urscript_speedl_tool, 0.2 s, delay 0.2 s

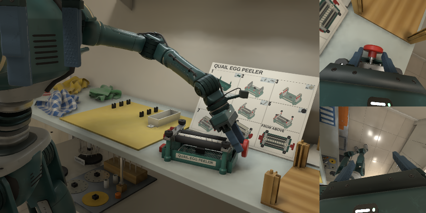R -123 61 358, 0 100 0, -16 0 -99, 110. L 264 378 893, 54 81 -24, -40 0 -92, 54. Base. Camera 1304, 1 28 96, 100 -4 0

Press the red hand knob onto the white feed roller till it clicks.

speedl(in_tool([0.000, 0.000, 0.000, 0.00, 0.00, 0.00]), a=5) # right
rq_move(0) # right
speedl(in_tool([0.000, 0.000, 0.000, 0.00, 0.00, 0.00]), a=5) # left
rq_move(100) # left
set_base([0.000, 0.000, 0.00])
